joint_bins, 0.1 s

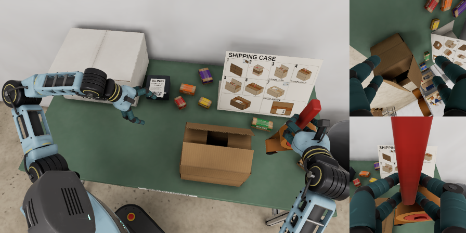R joints 100 47 -58 65 -84 66 -108, 678 -273 437, 75 50 -43, 57 -82 3, 15, tips 18 -15 130, 19 17 130, -19 17 131, -19 -15 131. L joints 140 64 -102 120 -69 75 69, 442 164 329, 47 -32 -82, 88 25 40, 82, tips 19 49 131, 19 -49 131, -19 -50 131, -19 50 131. Torso joints 571. Base. Camera 191 -250 1062, 35 36 -86, 69 -73 -2

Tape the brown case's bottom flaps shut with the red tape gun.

128 128 128 128 128 128 128 1 129 128 129 127 128 127 127 128 127 127 127 128 124 114 127 121 127 117 143 147 128 133 128 128 118 128 128 118 128 128 138 128 128 128 128 128
